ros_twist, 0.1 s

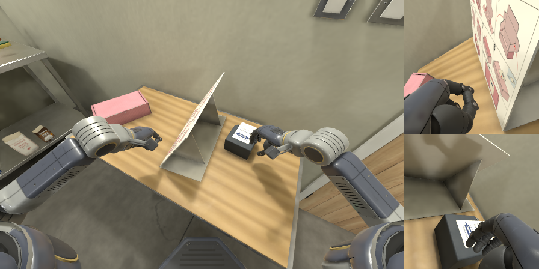R 449 -206 906, 15 12 -98, 94 29 17, 35, tips 15 22 124, 21 72 125, 4 72 125, -13 72 121, -28 75 109. L 426 187 914, 0 0 -100, -98 18 0, 0, tips 33 -78 94, 28 -107 124, 5 -40 64, -10 -37 59, -22 -36 56. Base. Head 0 49. Camera 110 0 1366, 66 0 -75, 0 -100 0

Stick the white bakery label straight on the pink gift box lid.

right_twist: {linear: {x: 0.083, y: -0.059, z: -0.030}, angular: {x: 0.30, y: -0.43, z: 0.38}}
right_gripper: {position: 0.035}
right_thumb: {thumb_x: 0.000, thumb_y: 0.000, thumb_z: 0.000}
right_index: {index_x: 0.000, index_y: 0.000, index_z: 0.000}
right_middle: {middle_x: 0.000, middle_y: 0.000, middle_z: 0.000}
right_ring: {ring_x: 0.000, ring_y: 0.000, ring_z: 0.000}
right_little: {little_x: 0.000, little_y: 0.000, little_z: 0.000}
left_twist: {linear: {x: 0.000, y: 0.000, z: 0.000}, angular: {x: 0.00, y: 0.00, z: 0.00}}
left_gripper: {position: 0.000}
left_thumb: {thumb_x: 0.000, thumb_y: 0.000, thumb_z: 0.000}
left_index: {index_x: -0.001, index_y: 0.019, index_z: 0.013}
left_middle: {middle_x: 0.000, middle_y: 0.000, middle_z: 0.000}
left_ring: {ring_x: 0.000, ring_y: 0.000, ring_z: 0.000}
left_little: {little_x: -0.001, little_y: -0.010, little_z: -0.004}
cmd_vel: {linear: {x: 0.000, y: 0.000}, angular: {z: 0.00}}
head: {pan: 0.00, tilt: 0.00}
